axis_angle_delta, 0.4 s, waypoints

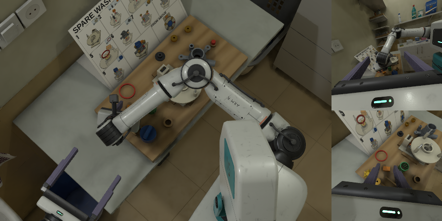R 539 -144 82, 26 -57 -78, -91 -40 0, 50. L 432 108 329, 7 -100 -7, -99 -6 -9, 128. Camera 90 216 1493, 22 -28 -93, -81 -58 -2

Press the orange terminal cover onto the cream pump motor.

right position: 0.2 -0.8 -3.0; rotation: -0.15 0.08 0.99 2.3
left position: 0.0 0.0 0.0; rotation: 0.07 0.05 -1.00 0.2
